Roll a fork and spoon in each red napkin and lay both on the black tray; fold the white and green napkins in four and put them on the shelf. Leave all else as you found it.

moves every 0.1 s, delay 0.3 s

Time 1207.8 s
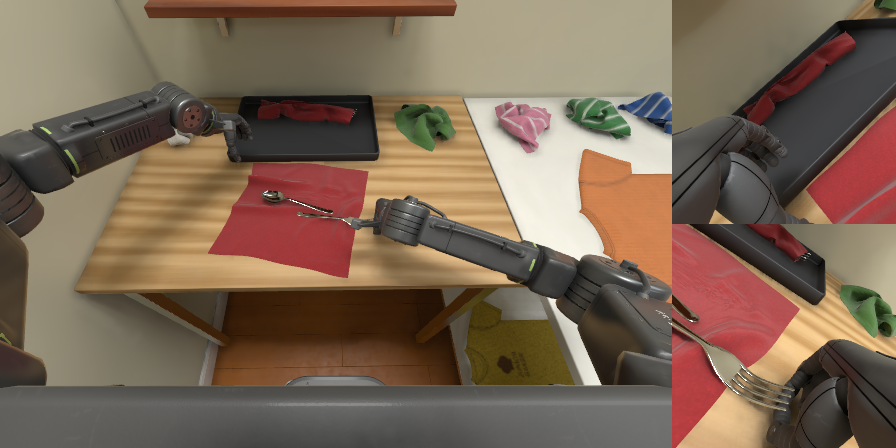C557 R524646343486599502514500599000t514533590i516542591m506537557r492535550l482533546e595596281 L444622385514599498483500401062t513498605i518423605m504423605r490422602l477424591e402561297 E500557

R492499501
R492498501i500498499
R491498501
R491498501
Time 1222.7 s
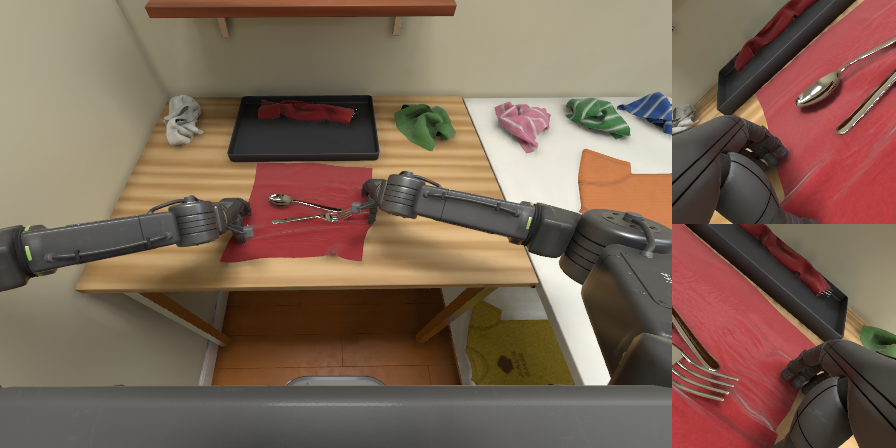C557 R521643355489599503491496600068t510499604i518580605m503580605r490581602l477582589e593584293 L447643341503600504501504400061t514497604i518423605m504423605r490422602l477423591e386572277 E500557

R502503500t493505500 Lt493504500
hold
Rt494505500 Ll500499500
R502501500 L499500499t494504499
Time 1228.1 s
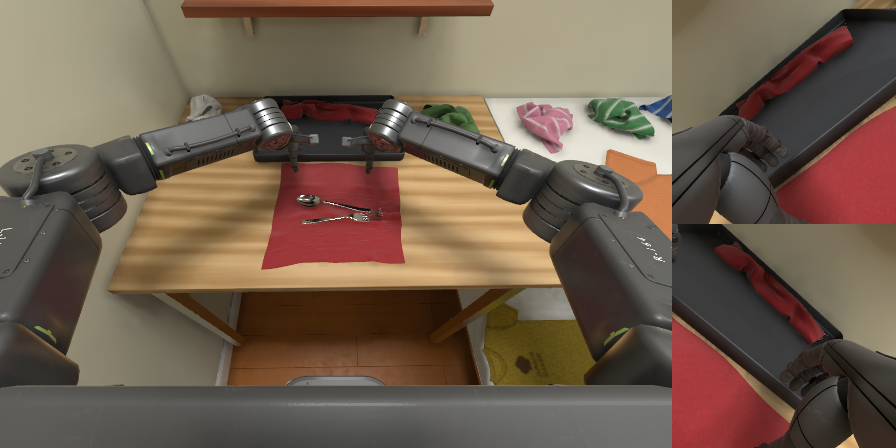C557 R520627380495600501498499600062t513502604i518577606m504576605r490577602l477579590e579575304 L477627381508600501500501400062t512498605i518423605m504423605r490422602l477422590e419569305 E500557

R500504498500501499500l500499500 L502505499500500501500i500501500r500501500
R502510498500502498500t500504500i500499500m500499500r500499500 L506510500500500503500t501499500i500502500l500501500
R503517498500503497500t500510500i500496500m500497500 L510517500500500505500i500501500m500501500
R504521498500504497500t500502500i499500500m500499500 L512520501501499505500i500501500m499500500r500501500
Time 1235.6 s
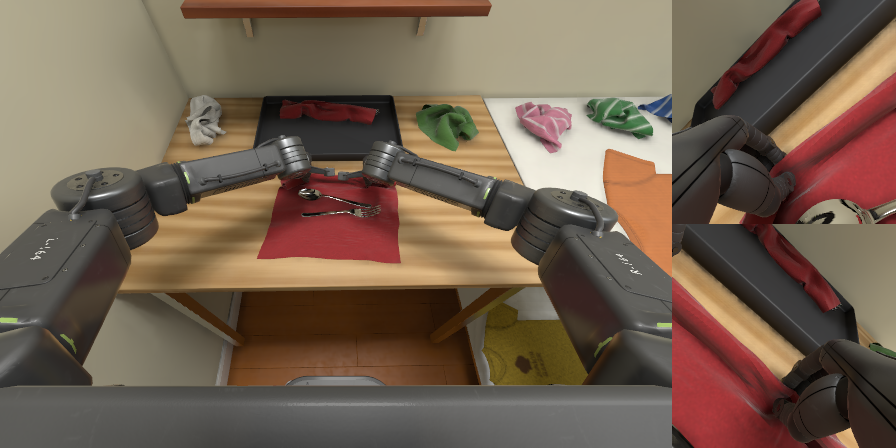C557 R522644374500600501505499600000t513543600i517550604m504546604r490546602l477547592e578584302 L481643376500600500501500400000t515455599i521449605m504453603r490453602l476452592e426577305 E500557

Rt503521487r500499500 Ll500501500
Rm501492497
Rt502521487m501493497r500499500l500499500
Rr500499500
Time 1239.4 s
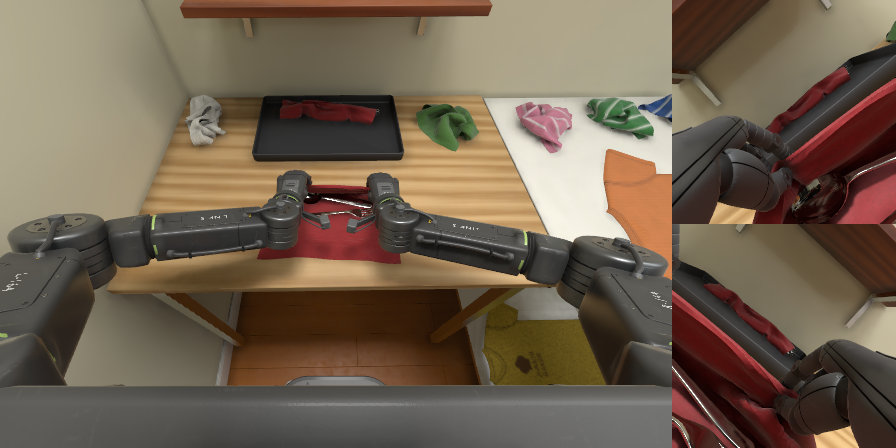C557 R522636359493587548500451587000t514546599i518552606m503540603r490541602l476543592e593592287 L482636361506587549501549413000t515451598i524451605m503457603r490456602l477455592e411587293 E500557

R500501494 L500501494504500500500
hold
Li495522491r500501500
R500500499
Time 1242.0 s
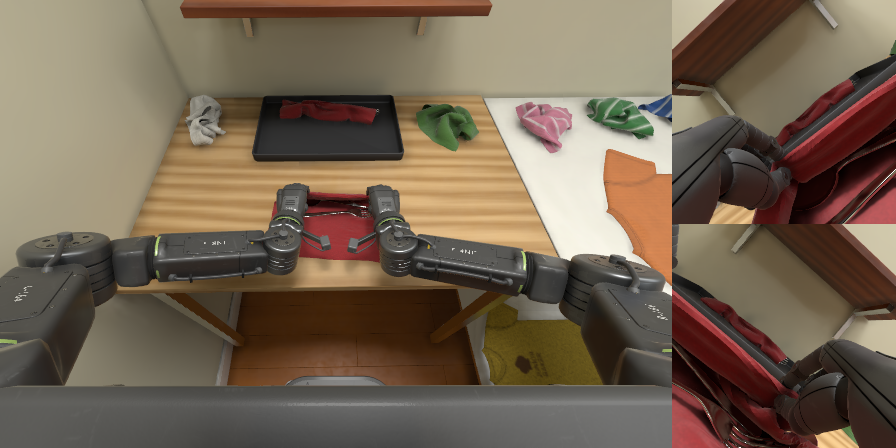C557 R522637354492581559499441581000t514546599i518552606m503540603r490541602l476543592e594596282 L482637355506581559501559419000t514450598i520447607m503456603r490457602l477456592e410591288 E500557

R500499487502501500500 L500501488502500500500e499511489
R500500489 L500501490e499509491
L500500493501500500500
R500500497501500500500
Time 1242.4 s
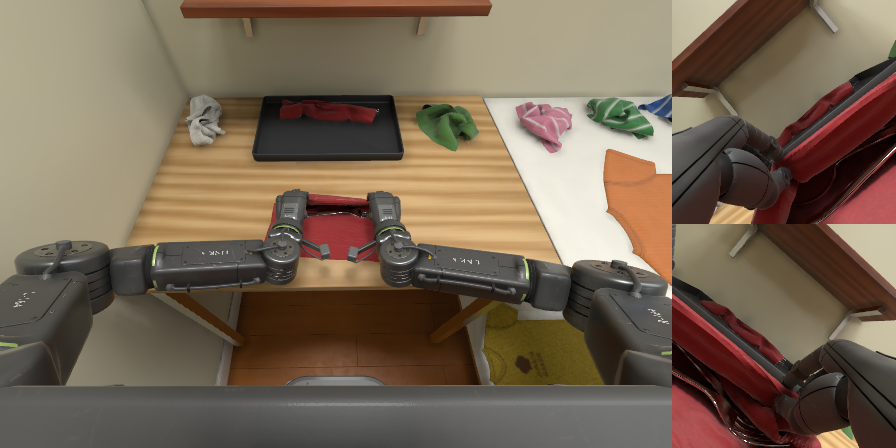C557 R522637349492579560499439579000t514546599i518552606m503540603r490541602l476543592e595597280 L482638351506579561501561421000t514450598i520447607m503456603r490457602l477456592e409594285 E500557

hold
R500499499 L500500499
hold
hold
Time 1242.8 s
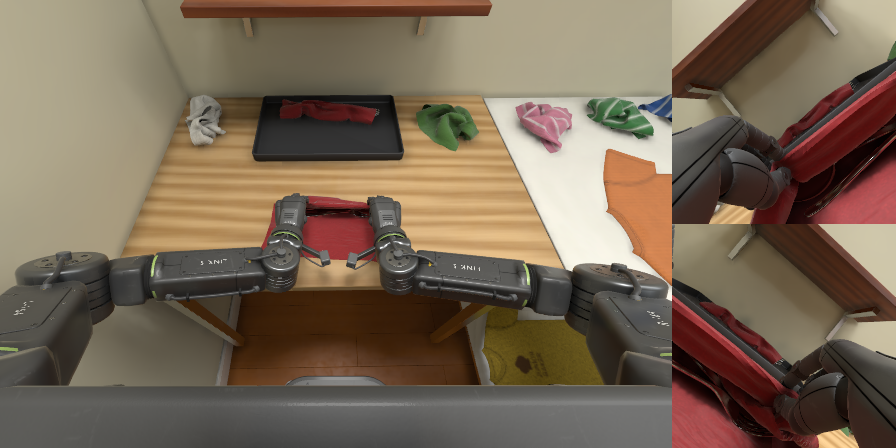C557 R522637347492579561500438579000t514546599i518552606m503540603r490541602l476543592e596597280 L482637349506579561501561421000t514450598i520447607m503456603r490457602l477456592e409596284 E500557

hold
hold
hold
hold
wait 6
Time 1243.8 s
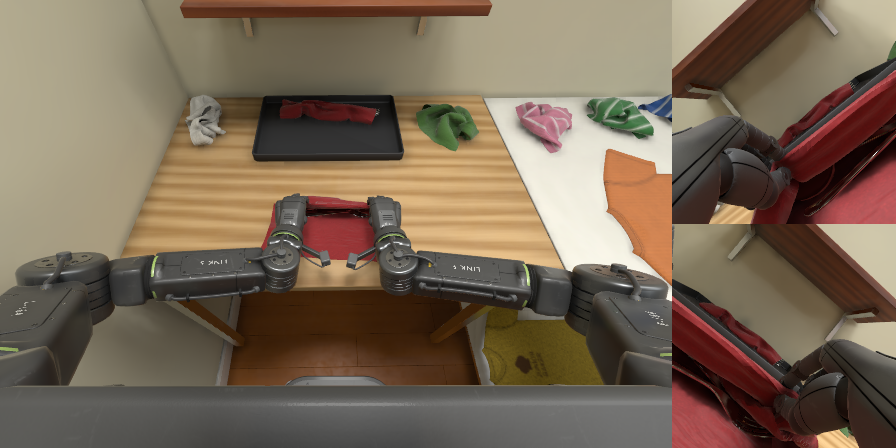C557 R522637347492578562500438579000t514546599i518552606m503540603r490541602l476543592e596597280 L482638349506579561501561421000t514450598i520447607m503456603r490457602l477456592e409596284 E500557

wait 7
L500499500
R501499500t502513492i499482493m501498499r500502500l500501500 Lt502491495i497520492m501503499r500499500l500498500e501505496
Rt500498500i500490497m501504501r500505500l500505500 L500499501t500506502i497512496m500498500r500496500l500495500
R500499501t499486504i500496499m500508502r500507500l500506500 Lt499518507i497505499m500495502r500494500l500494500e501507493
R500498501t499480505i499500499m500512502r500508500l501506500 L499498501t498524507i497501499m500491502r500492500l500493500
R500498502t498480505i498498499m500511503r500505500l500505500 L500498501t499525508i497504499m500492503r500496500l500496500
R500498502500499499500t498480503i499504500m501513502r500508500l500507500 L500497502t498527503i498498498m501488501r500493500l500493500
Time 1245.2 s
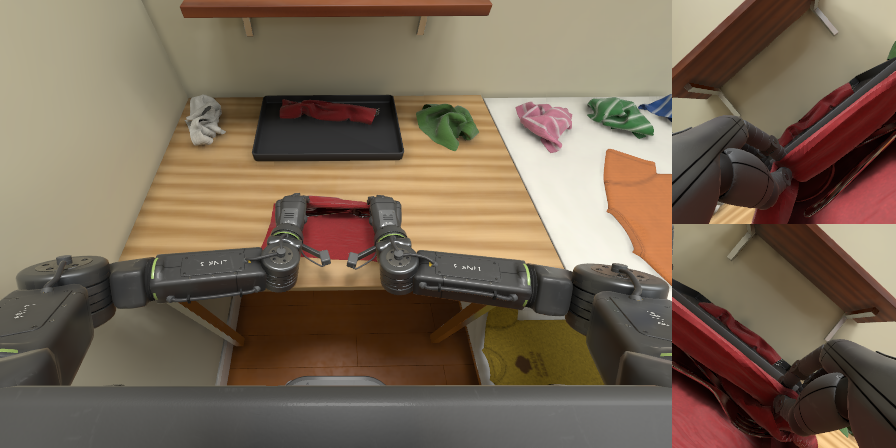C557 R522637348492578562500438579000t514544600i519552606m503541602r490546602l476547592e596597280 L482637349506579561501561421000t514451598i520447607m503457603r490454602l477452592e409597282 E500557

R500498502t499494501i500503500m500504501r500504500l500505500 L500498502t500506500i500499499m500498500r500498500l500498500
Rt500495500i500507500m500506500r500507500l500508500 L500498502t500504500i500493500m500495500r500493500l500493500
R500498501t500501500i500503500m500501500r500503500l500504500 L500498501t500498500i501496501m500499500r500496500l500496500
R500497501t500495500i500507501m500505500r500507500l500507500 L500497501t500504500i500492501m500493500r500492500l500492500
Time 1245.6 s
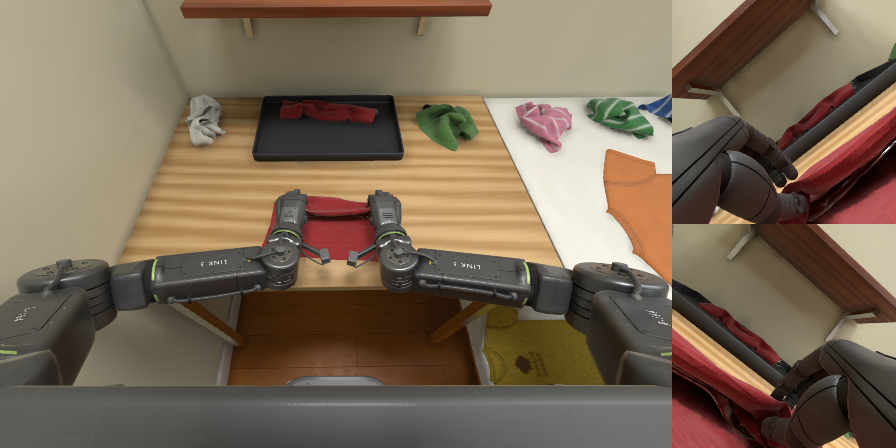C557 R522636349493579561499438579020t512522605i517553605m504556606r490554602l477554592e596597280 L482637350506579561501561421021t512480605i517448605m504445605r490447602l477445592e409598282 E500557

R500497501t500498500i500502500m500502500r500502500l500502500 L500497501t500500499i500498500m500498500r500498500l500498500
R500497501t500494500i500506500m500506500r500506500l500506500 Lt500505500i500494500m500494500r500494500l500494500
R500497500t500499500i500501500m500501500r500501500l500501500 L500498499t500501500i500499500m500499500r500499500l500499500
R500497496499500500500t500494500i500506500m500506500r500506500l500506500 L500497496t500506500i500494500m500494500r500494500l500494500
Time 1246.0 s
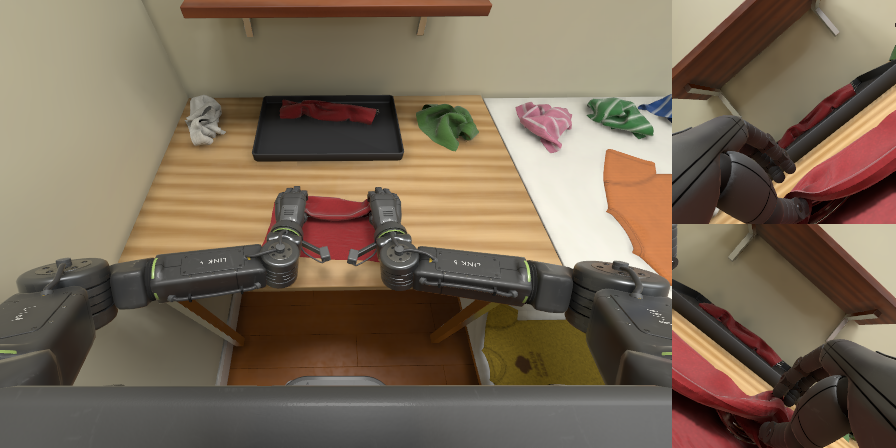C557 R522636349493579561499438579026t512520605i517559606m503559605r490559602l477561592e596597280 L482637351506579561501561421026t512480605i518442606m503442605r490441602l476439592e409597282 E500557

R500496491498500500500t500498500i500501500m500501500r500501500l500502500 L500496492498500500500t500501500i500499500m500499500r500499500l501499500e498504494
R500496486496500500500t500494500i500506500m500506500r500506500l501506500 L500496486496500500500t500506500i500494500m500494500r500494500l501494500e497508489
R500495482494500500500t500499500i500501500m500501500r500501500l500501500 L500495482495499500500t500502500i500499500m500499500r500499500l500499500e496510485
R500495480493500500500t500494500i500506500m500505500r500506500l500505500 L500495480494500500500t500507500i500494500m500494500r500494500l500495500e497510484
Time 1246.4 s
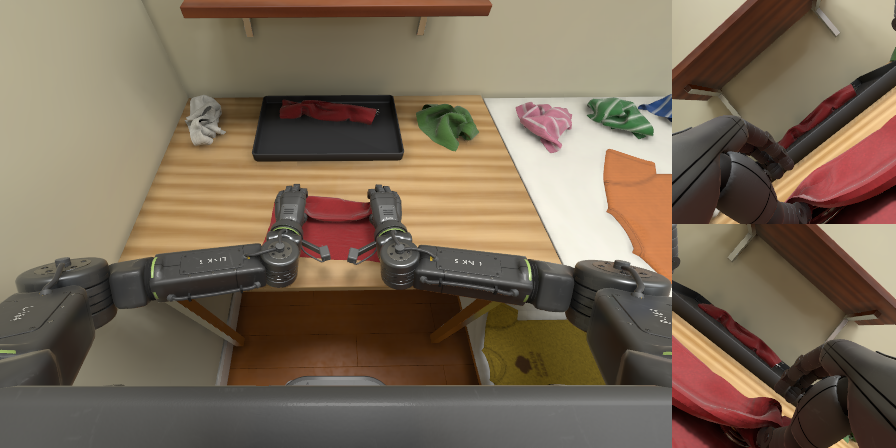C557 R522635348493579561499439579036t512515605i518564605m503564606r490564602l476566592e596596280 L482636350506579561501561421035t512484605i518437606m503437606r490436602l477435592e409597282 E500557

R500495481492500500500t500498500i500501500m500501500r500501500l500501500 L500495481493500500500t500501500i500499500m500499500r500499500l500499500e497509485
R500495485492500500500t500495500i500505500m500505500r500505500l501503500e504500497 L500495484491500500500t500505500i500495500m500495500r500495500l500495500e497505491
R500494488490500500500t501498500i500501500m500502500r500501500l500502500 L500493487490500500500t500502500i500498500m500499500r500498500l500498500
R500493490488500500500t501496500i500504500m500504500r500504500l501502500 L499492489488500500500t500505500i500495500m500496500r500495500l500495500
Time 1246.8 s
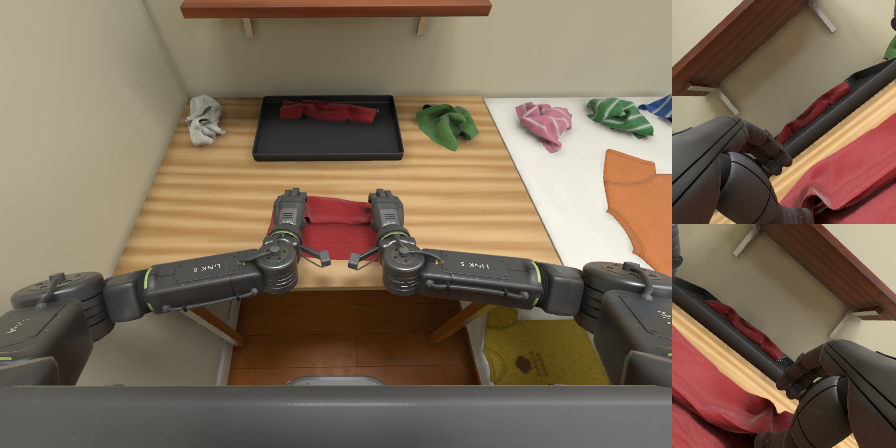C557 R522634342492584554499445584044t512511605i518568605m503568606r490568602l477570592e598595279 L482635344506583555501555417044t512489605i518433606m503432606r490432602l477431592e407601276 E500557

R500492491486500499500t500498500i500502500r500502500l500503500 L499491490486500500500t500502500i500498500m500498500r500498500l500498500
R500491492485500499500t500497500i500504500m500503500r500504500l500501500 L499491490485500500500t500504500i500496500m500496500r500497500l500498500
R500491493484500500500t500497500m500503500l500503500 L501490491484500500500r500498500l500498500e502497505
R501492494485500500500i500503500r500503500l500503499 L504490492486501499500t500503500m500497500r500497500e518527480
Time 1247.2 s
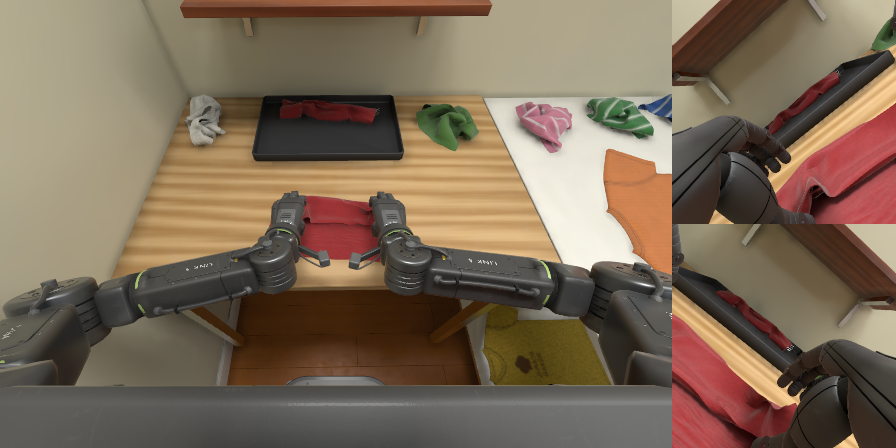C557 R522632338493590543499457590051t513508605i518571606m503571606r490571602l477573592e599594280 L481632339506590543501543410051t512492605i518429606m503429606r490428602l477426592e406600276 E500557

R501493496487500500500 L511485495489503499500e553563447
R501494496489500500500t500498500m500502500 L504489496490501499500t500502500i500498500m500498500r500498500l500498499e601586411
R501494496489500500500i500501500r500501500e500487511 L492495495490498501500e647572400
R501494495489500500500r500501500l500499500e500480516 L484505493489496502500l500497499e649537418
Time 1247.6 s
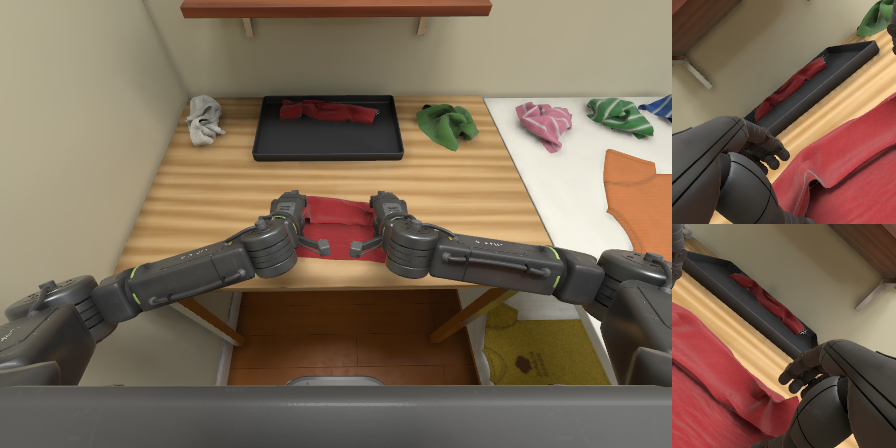C557 R522630336493596527499472596056t513505605i518574606m503574606r489574602l477575591e600591281 L483629336507596528500528404056t512495605i518426606m503426606r490426602l477425592e407601276 E500557

R501495496489500499500e501476517 L486508493e608509451
R500495498490500499500e500479514 L493506496496498502500e555497480
R499497499e500486509 L497502499e519498495
R498497499496500500500
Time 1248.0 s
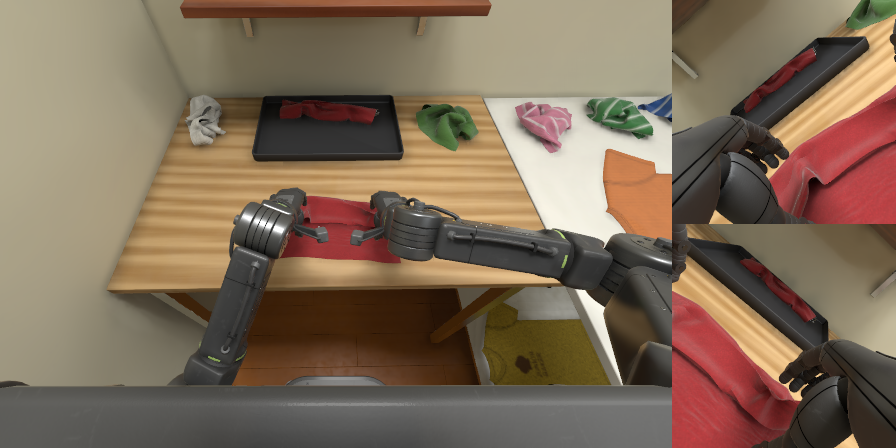C557 R522628335493599513499487599059t513504605i518575606m503575606r489576602l477575591e599585287 L481628335508599515501515401059t512496605i518425606m503425606r490424602l477424591e456625244 E500557

R499498498499500500500
hold
hold
hold
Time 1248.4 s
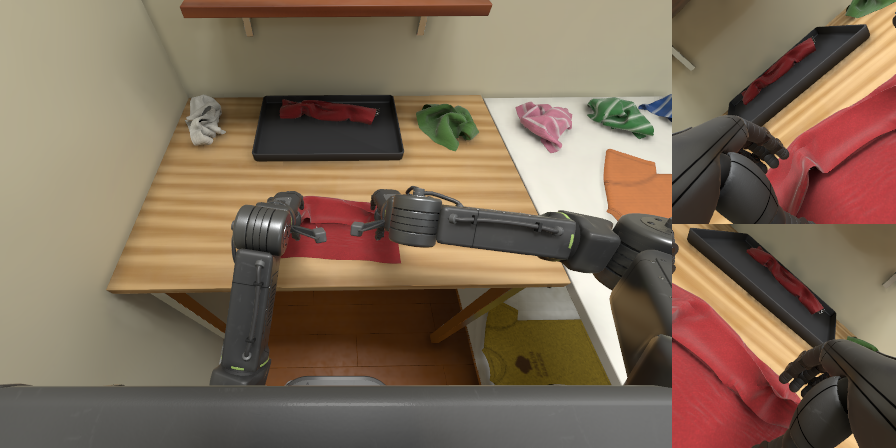C557 R523627334493600507499493600059t513504605i518575606m503575606r489576602l477575591e600581289 L481628334507599514501514401059t512496605i518425606m503425606r490424602l477423591e461625242 E500557

hold
R498500500
R497500500 L499499499
hold
hold
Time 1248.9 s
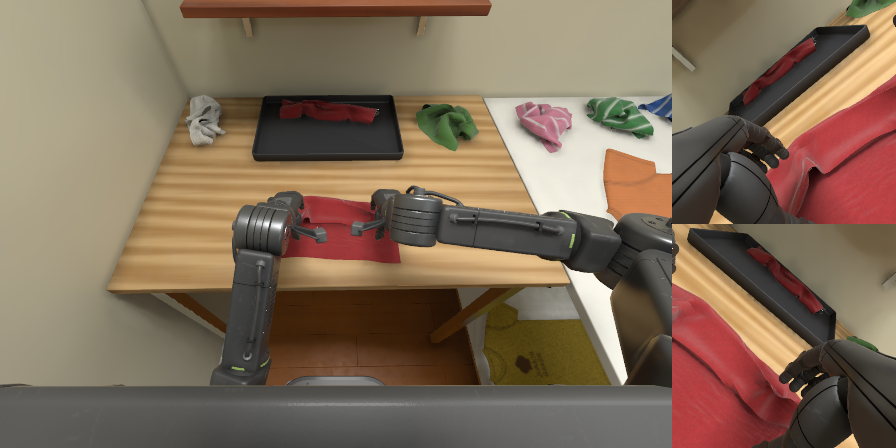C557 R523627334493600507499493600059t513504605i518575606m503575606r489576602l477575591e600581289 L481628335507599514501514401059t512496605i518425606m503425606r490424602l477423591e461625242 E500557

hold
L499500500
R499500501 L499500501 B498500500
R499500504 L499500504 B496500500
R499499507 L499499507 B493500500
R500498509 L499498510500500500500 B490500500
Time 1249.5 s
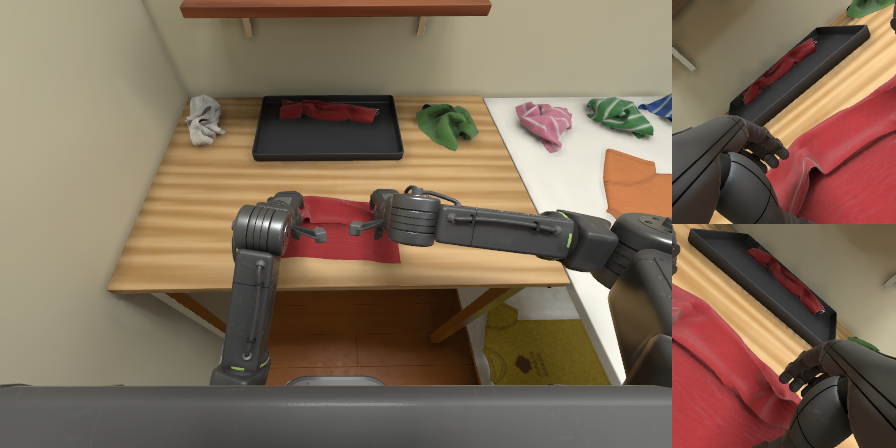C557 R522627334493600507499493600059t513504605i518575606m503575606r489576602l477575591e599582289 L481628335507599514501514401059t512496605i518425606m503425606r490424602l477423591e461625242 E500557

R500499512 L499499512 B487500500
R500499514 L500499514 B486500500
R499499516 L500499516 B485500500
R499499518 L500499518 B485500500
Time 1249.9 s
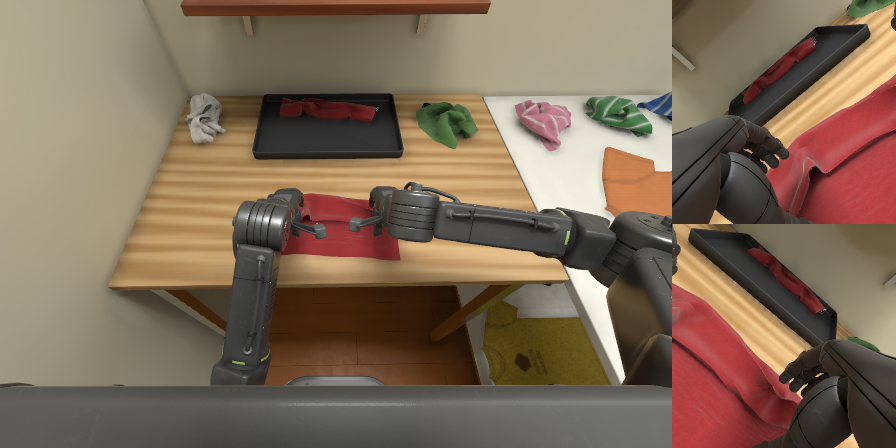C557 R522627337493600507499493600059t513504605i518575606m503575606r489576602l477575591e599581289 L480628337507599514501514401059t512496605i518425606m503425606r490424602l477423591e461624244 E500557

R499500519 L499500518 B484500500
R499499518 L499499517 B485500499
R500499516 L499499516 B486500499
R499499514 L500499514 B488500500
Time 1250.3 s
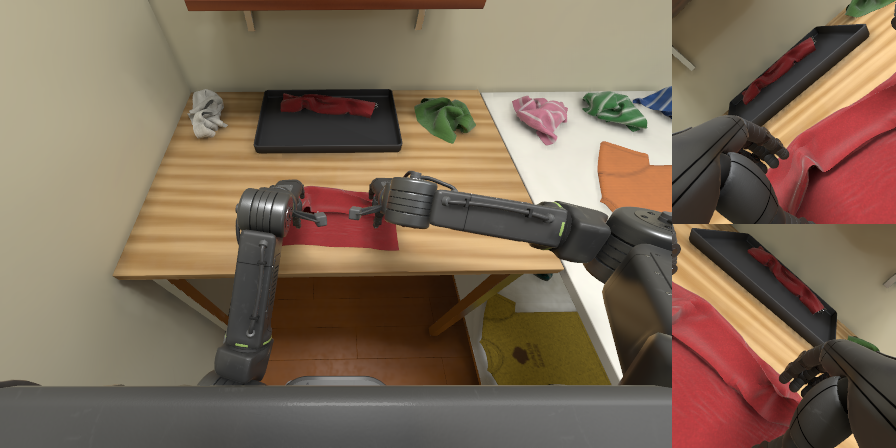C557 R522627343493600507499493600059t513504605i518575606m503575606r489576602l477575591e597581291 L481628344507599514501514401059t512496605i518425606m503425606r490424602l477423591e462624250 E500557

R500500512e496496505 L500500513 B489500500
R499499510 L499499510 B491500500
R500499507 L499499507 B494500500
hold
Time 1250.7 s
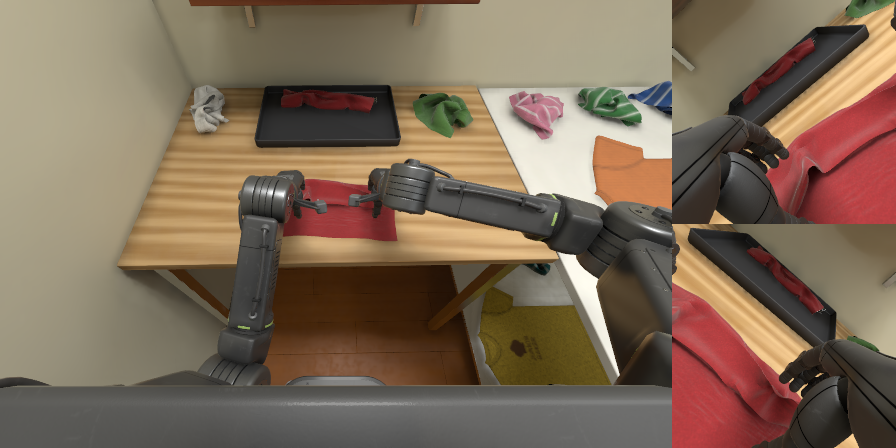C557 R522627349493600507499493600059t513504605i518575606m503575606r489576602l477575591e595580293 L481628350507599514501514401059t512496605i518425606m503425606r490424602l477423591e462622256 E500557

hold
hold
hold
hold
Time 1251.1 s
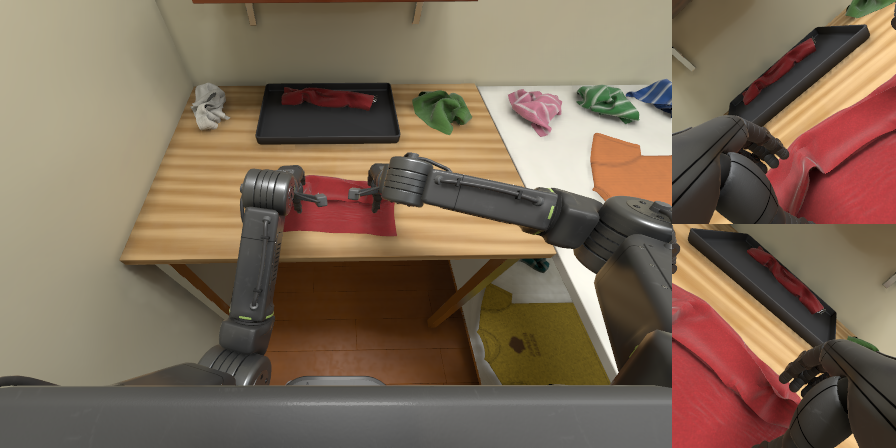C557 R522627352493600507499493600059t513504605i518575606m503575606r489576602l477575591e595579295 L480628352507599514501514401059t512496605i518425606m503425606r490424602l477423591e462622258 E500557

R499499502499500500500t500498500i500502500m500502500r500502500l500502500 L499499503502500500500t501502500i500498500m500498500r500498500l500498499e495500503
R498499508498500500500t500496500i500504500m500504500r500504500l500503500 L499499508504500499500t501504500i500496500m500496500r500496500l500496499e490500506
R498499514497500501500l500503499 L500498515507500499500t500505500i500495500m500495500r500495500l500496498e483500509
R497499517496500501500t500496500i500503500m500503500r500503500l500504498 L500498519509500499500e478500511
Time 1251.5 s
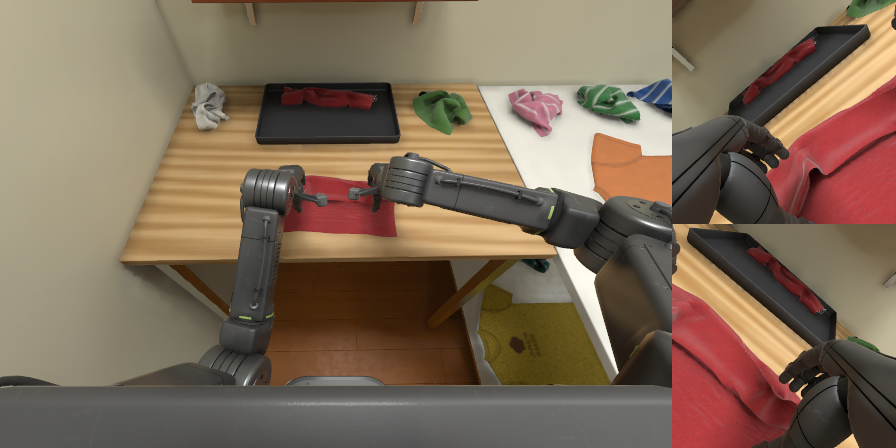C557 R522627351493600507499493600059t513504605i518575606m503575606r489576602l477575591e595579294 L481628352507599514501514401059t512496605i518425606m503425606r490424602l477423591e462622257 E500557

R497498519496500501500t500496500i500504500m500504500r500504500l500505498 L500498521510501499500t500505500i500495500m500495500r500495500l500495498e475499512
R497498520495500500500t500496500 L499498522510501498500l500498499e475497513
R497499520495500501500t500496500i500504500m500504500r500504500l499506497 L500498521510501498500t500505499i500495499m500494499r500494500l500496498e476496513
R498499519496500501500t500497500i500503500m500504500r500504500l499504498 L499498520510500498500e477496513
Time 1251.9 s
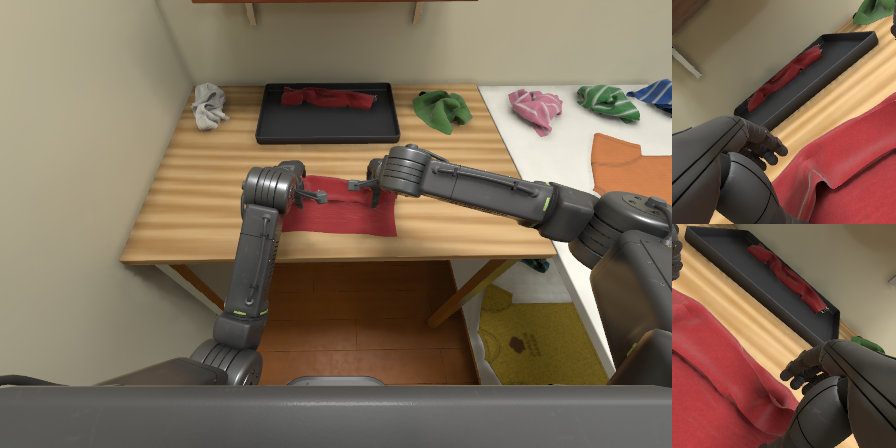C557 R522627356492600503499497600068t513499605i518579606m503580606r489580602l477577591e592578296 L481628358507597522501522402070t512502605i518419606m503420606r490419602l477419589e455622261 E500557

R498499516497500501500t500498500i500503500 L500499517509500499500t500504499i500497499m500496500r500496500l500497498e481496511
R499498512498500500500t500499500 L500499513507500499500l500498499e486496509
L500499507
Rl500502499 Li500499500
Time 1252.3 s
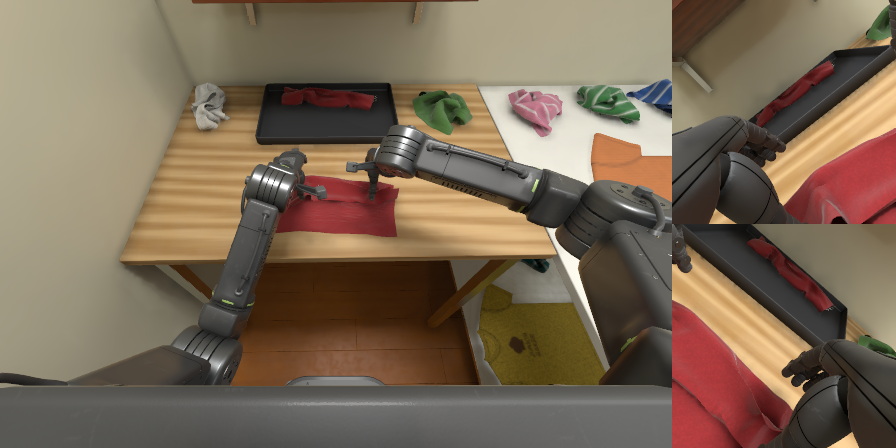C557 R521627363492600497499503600078t512494605i518585606m503585606r489585602l477582589e588577299 L481627366509594533501533406081t512507604i518414605m503414605r489413603l477415587e447621265 E500557

R500499500500500500500l500502499
hold
hold
L499499500e496499503
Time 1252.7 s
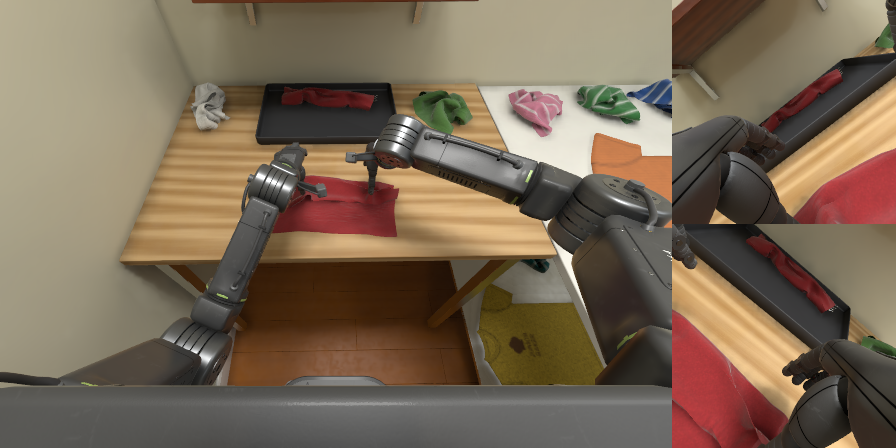C557 R521627365492600495499505600079t512493604i518585605m503586606r489586602l477584588e587576300 L481627369510592537501537407081t512509604i518412605m503412605r489411603l477413586e445620266 E500557

L500499500e477494511
Le458486520
L500499499e445477527
Le445469531
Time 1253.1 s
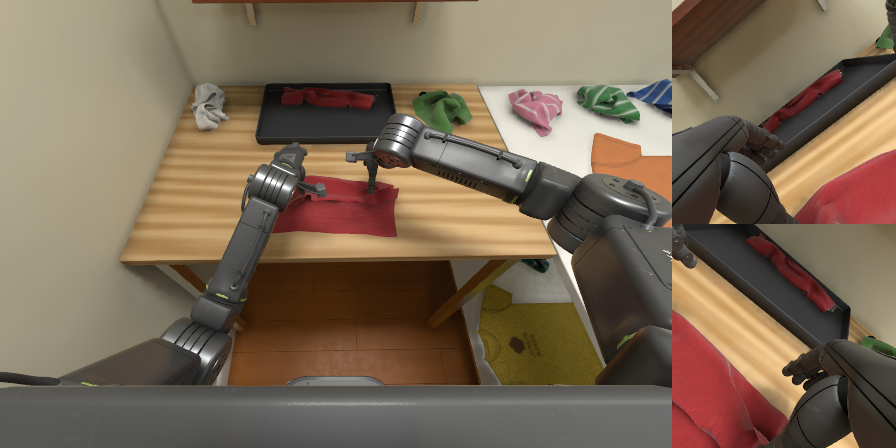C557 R521627366491600495499505600079t512493604i518585605m503586606r489586602l476585587e587576300 L481627369510592537501537407081t512509604i518412605m503412605r489411603l477413586e443620267 E500557

Le449463532
Le455458533
Le462455533
Le469452532
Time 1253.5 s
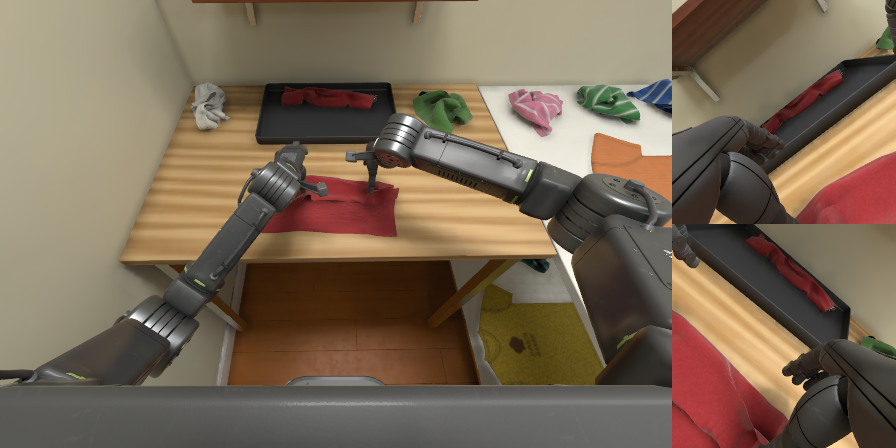C557 R521627366492600495499505600079t512493604i518585605m503586606r489586602l476585587e587576300 L482627369509592538501538407081t513509604i518412605m503412605r489411603l477413586e425610277 E500557

L499500499e476451531
Le482449530
Le488449529
Le494448528
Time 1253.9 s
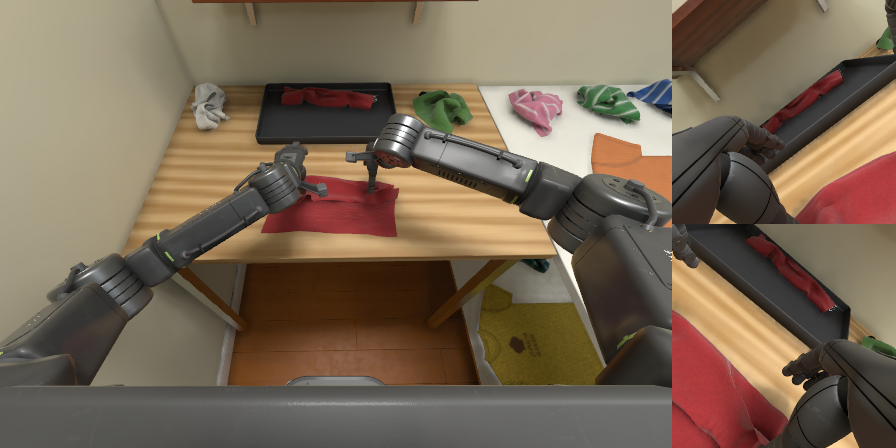C557 R521627366492600495499505600079t512493604i518585605m503586606r489586602l476585587e587576300 L481627369510592538502538408081t513509604i518412605m503412605r489411603l477413586e414595288 E500557

L500499498499501500500e499448526
L499499498e504450524
Le505465516
hold
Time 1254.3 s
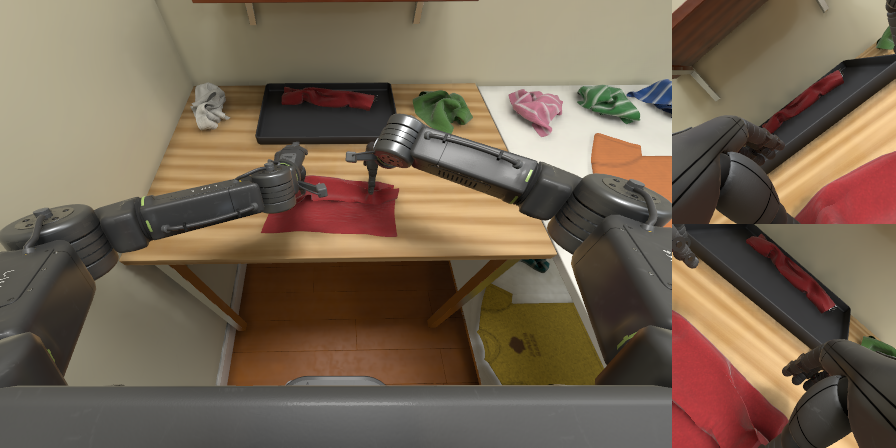C557 R521627366492600495499505600079t512493604i518585605m503586606r489586602l476585587e587576300 L481627369510592538502538408081t513509604i518412605m503412605r489411603l477413586e411577298 E500557

hold
L500500499500500500500
hold
hold
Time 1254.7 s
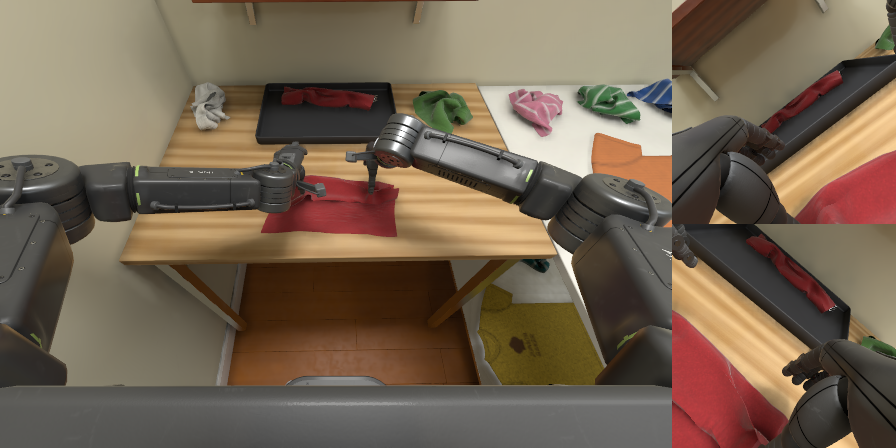C557 R521627366492600495499505600079t512493604i518585605m503586606r489586602l476585587e587576300 L481627369510592537501537407081t513509604i518412605m503412605r489411603l477413586e411568301 E500557

R499501499500501500500 L501501500496501500500
R499503499500502500500t500499500m500501500r500501500l500501500 L501502501492501500500
R498506499500503501500 L502504502487502500500
R498507499500503501500t500499500i500501500r500501500l500501499 L502506503484503500500
R497508499500504501500 L503507503482504501500e510483509
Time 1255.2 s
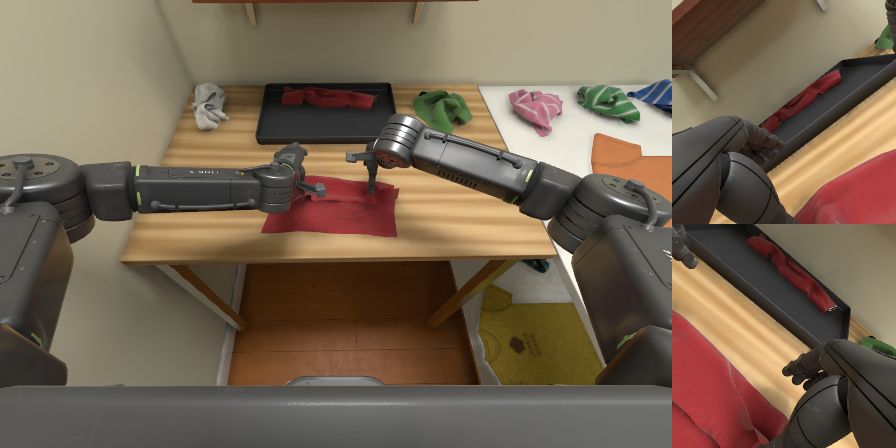C557 R521627366492600495499505600079t512493604i518585605m503586606r489586602l476585587e587577300 L481628369510593535501535406081t513509604i518412605m503412605r489411603l477413586e412568302 E500557

R498509499500504501500t500499500i500502500m500501500r500501500 L503508503481504501500
R498510500500504501500l500501500 L503508503482504501500
R498510500500503501500 L503509503483503500500
R498510499500503500500 L502508502487503500500
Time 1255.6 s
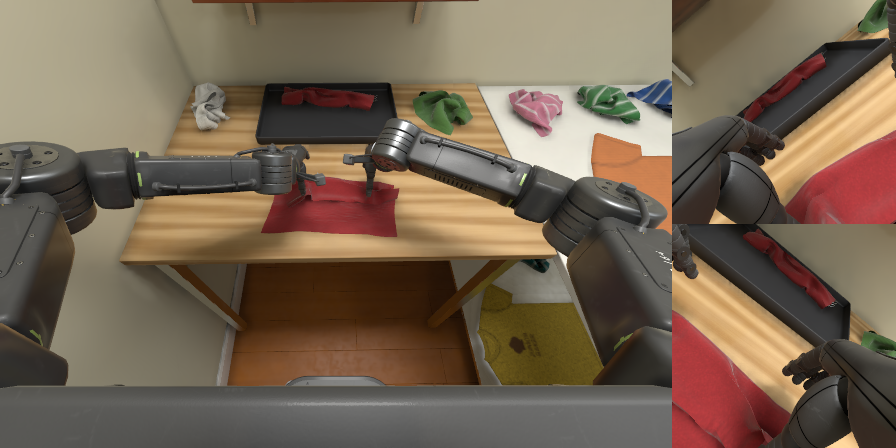C557 R520630366490599495503505600080t512492604i518586605m503586606r489587602l476586587e585578300 L482630369511598516497517401081t513509604i518412605m503412605r489411603l477413586e415563305 E500557

R499510499 L502509501491502500500
R499510499 L500509500495501501500
R499510499 L500510499
R500511499 L500511499
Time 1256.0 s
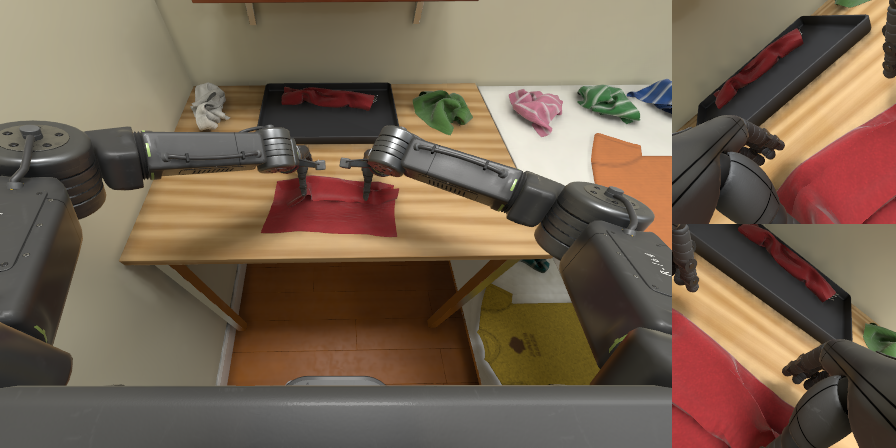C557 R519633366489599495507505600080t512492604i518586605m503587606r489588602l476587586e584580300 L483633370511599498493499400081t513509604i518412605m503412605r489411603l477413586e418561306 E500557

R500512499 L500512498
R501512499 L500512499
R500511498 L500511499
R500509499 L500509499
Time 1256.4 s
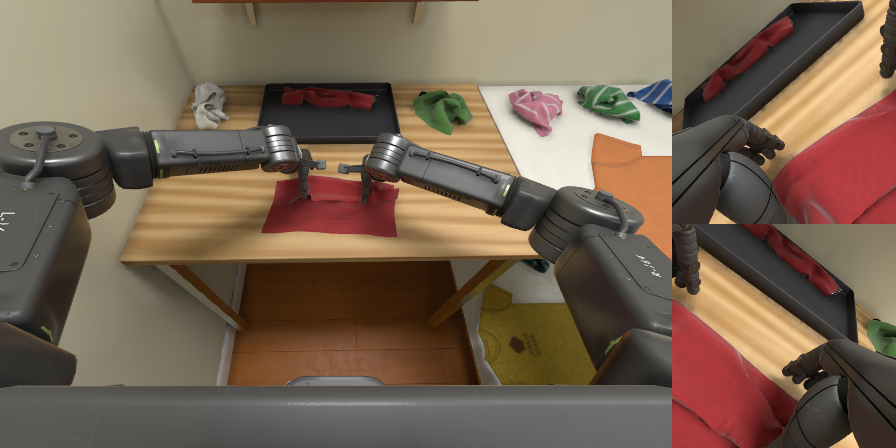C557 R519638366490599495508505600080t512492604i518586605m503587606r489588602l476587587e583582299 L483637370510599494492494400081t513509604i518412605m503412605r489411603l477413586e421563307 E500557

R500507499 L500507499
R500504499 L500504499
hold
hold
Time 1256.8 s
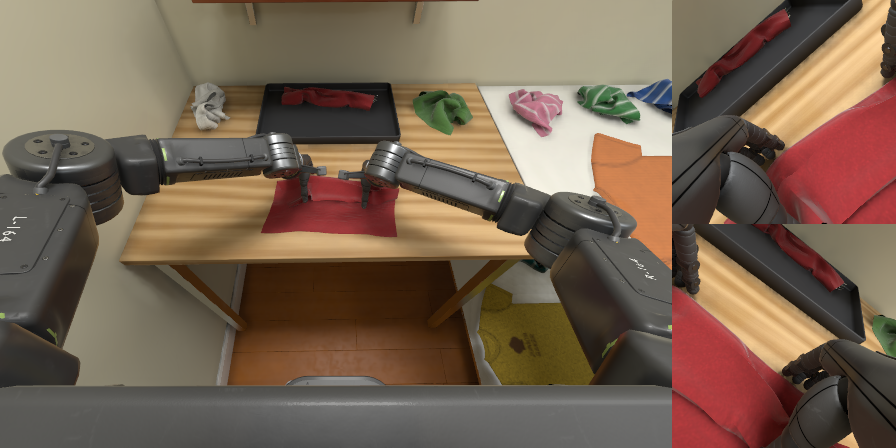C557 R519641366490599495508506600080t512492604i518586605m503587606r489588602l476587587e582584299 L483641370510599494493495400081t513509604i518412605m503412605r489411603l477413586e422565307 E500557

hold
Rm501501499
hold
R501499498 L501499498
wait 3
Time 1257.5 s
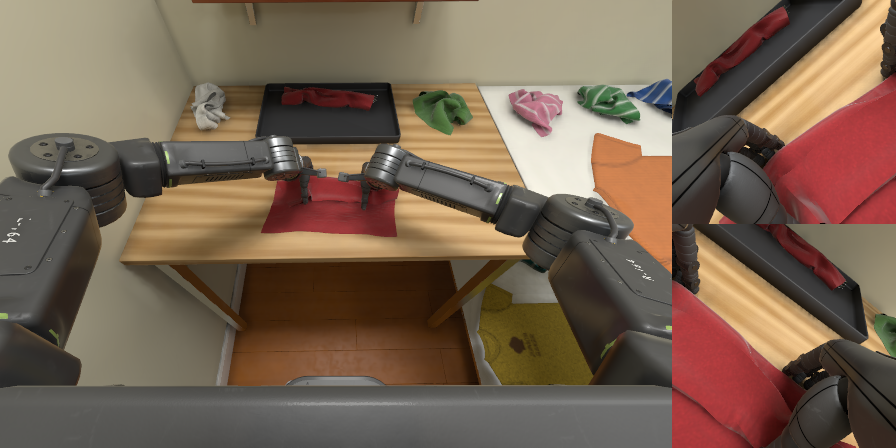C557 R519642366490599495508505600080t512492604i518586605m504588605r489588602l476587587e582584299 L483642370510599494493495400081t513509604i518412605m503412605r489411603l477413586e422566307 E500557

Rm500499501
hold
Rt500501501i500501500m500498501r500499500l500499500 Lt500498501i500502501m500502500r500502500l500501501
hold
Rt500503501i500499500m500498500r500497500l500499501 Lt500496501
Ri500499500m499500500r500495500l500497502 Lt500495501i500501500m501500500r500505500l500504502
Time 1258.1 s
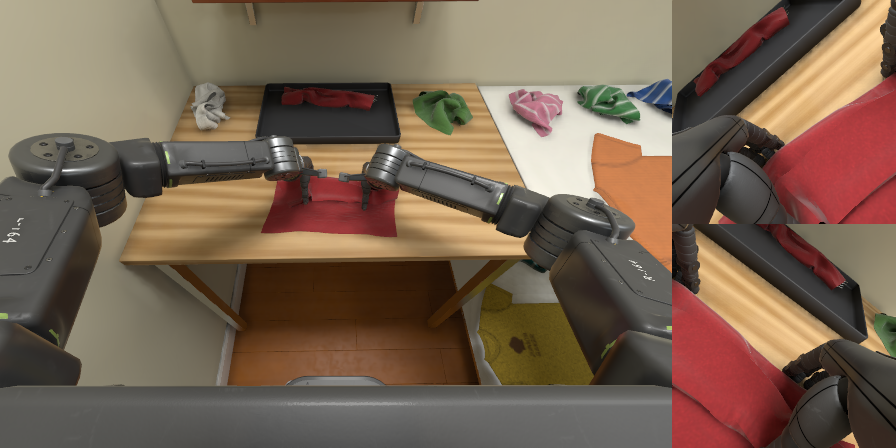C557 R519642366490599495508505600080t512492604i518586605m504587606r489588602l476586587e582584299 L483642370510599494493495400081t513509604i518412605m503412605r489412603l477413586e422566307 E500557

Rt500512503i500494502m500497500 Lt500486502i499506501m500502500
Rt500500499i500499500m500499500r500499500l500502499 Lt501500500i500501500m500499500r500502500l500501500
Rt500507501i500496501m500498500r500498500l500499500 Lt500492501i500506501m500504500r500503500l500501501
Rt501516501i499491501m500496500r500498500l500498501 Lt500507499i500499500m500502500r500498500l500497499
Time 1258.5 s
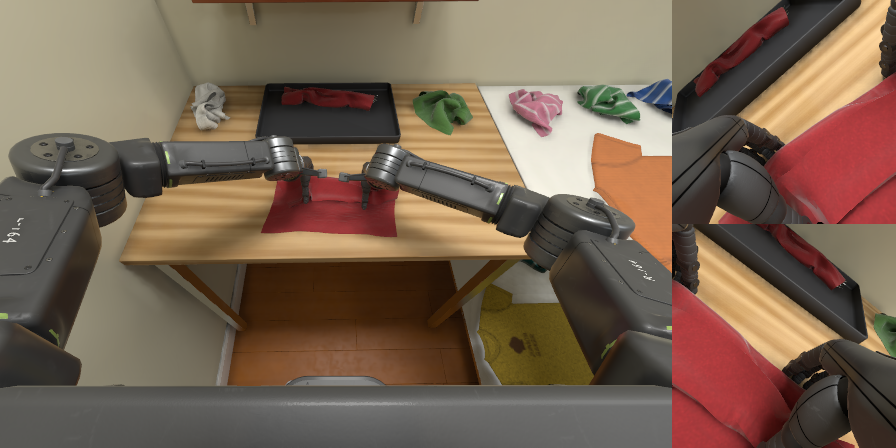C557 R519642366490599495508505600076t512496605i518584606m503586606r489583602l476583588e582584299 L483642370510599494493495400075t512502605i518416606m504414605r490417603l477418589e422566307 E500557

Rt500501501i499500500m500499500r500499500 Lt500498500i500502500r500503500l499500500
Rt500509501i500495501m500496500r500498500l500497501 Lt500491500i500505500m500502500l500501501
Rt501516499i500491500m500494500r500497500l501497501 Lt500482501i500509501m500504500
Rt501524498i500487500m500492500 Lt501474498i500514501m500508500r500503500l500501501
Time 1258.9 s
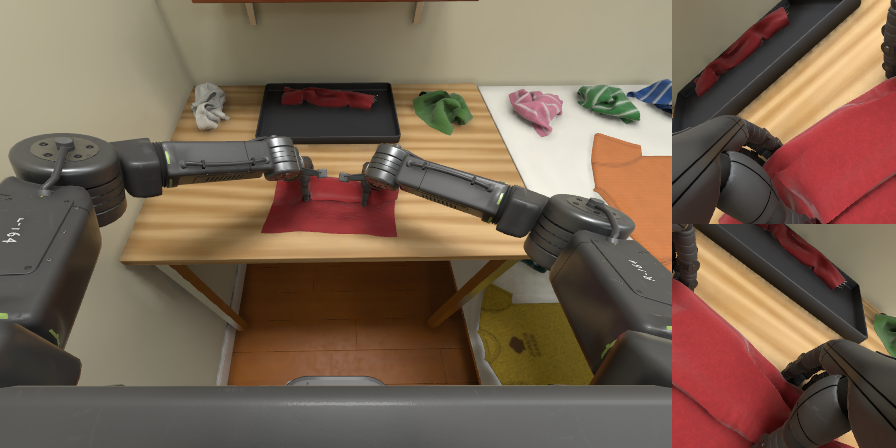C557 R519642366490599495508505600060t513507607i517578607m504583606r489581602l476583589e582584299 L483642370510599494493495400071t513501606i518418606m503417605r490417603l477418589e422566307 E500557

Rt501519497i500490500 Lt501477497i500513500m500508500r500503500l500502501
R499500499t501518493i500481496m500485499r500496500l500497502 Lt501483496i500511499m500507500r500504500l500503501
Rt501517491i500481495m500482497r500493500l500494502 L500500498t501485493i500515496m500514498r500506500l500503501
Rt500506496i500487497m500489499r500495500l500495502 Lt500497497i500507498m500510499r500504500l500503501
